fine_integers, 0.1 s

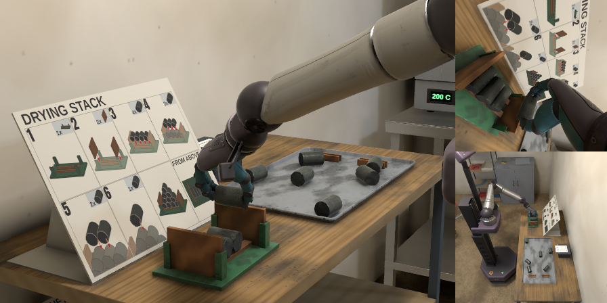R 500 170 109, 3 -57 -82, 100 5 0, 50, tips 16 14 125, 24 79 126, 7 79 125, -10 43 56, -22 42 51. Base. Camera -153 1231 502, 51 -82 -25, -85 -53 -1
49960,16986,10941,18243,19152,-5746,5022,1564,1376,12465,2389,7901,12556,674,7896,12504,-999,4312,5615,-2206,4218,5077,0,0,0

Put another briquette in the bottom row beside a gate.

49921,16954,10644,18240,19151,-5745,3529,1599,2874,12269,2259,7136,12406,645,7110,12331,-1009,4335,5611,-2172,4219,5068,-3,10,0
